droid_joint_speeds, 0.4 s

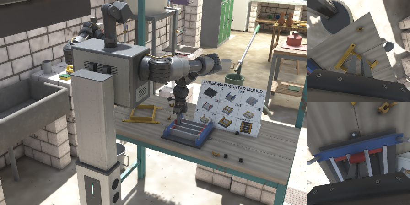R joints 85 26 -126 104 -54 -13 -104, 450 -215 928, 0 0 -100, 100 -2 0, 7. L joints 98 29 -113 129 -71 -6 145, 399 200 1072, 0 0 -100, 68 73 0, 14. Torso joints 916. Base. Camera -1230 -915 1933, 80 42 -43, 47 -88 1

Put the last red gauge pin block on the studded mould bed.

[-0.04, -0.01, -0.01, -0.05, 0.02, -0.01, -0.03, 1.00, 0.00, 0.00, 0.00, 0.00, 0.00, 0.00, 0.00, 0.87, 0.000, 0.000, 0.000, 0.000]
